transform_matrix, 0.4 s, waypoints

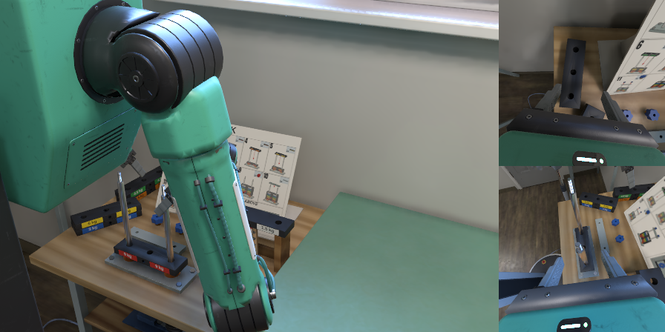R 396 30 237, 2 65 -76, 100 -1 1, 74. L 644 369 120, 48 -10 -87, -21 -98 0, 80. Base. Camera -443 -647 920, 77 42 -48, 48 -88 -1
right matrix: 0.005 1.000 0.015 0.396 0.763 -0.014 0.647 0.030 0.647 0.008 -0.763 0.237; gripper: 0.074
left matrix: 0.852 -0.205 0.482 0.644 -0.178 -0.979 -0.102 0.369 0.492 0.001 -0.870 0.120; gripper: 0.080
base: 0.000 0.000 0.000

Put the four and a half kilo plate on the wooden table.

right matrix: 0.006 1.000 0.015 0.397 0.762 -0.014 0.647 0.029 0.648 0.008 -0.762 0.237
left matrix: 0.861 -0.137 0.490 0.706 -0.121 -0.991 -0.065 0.383 0.494 -0.003 -0.869 0.091
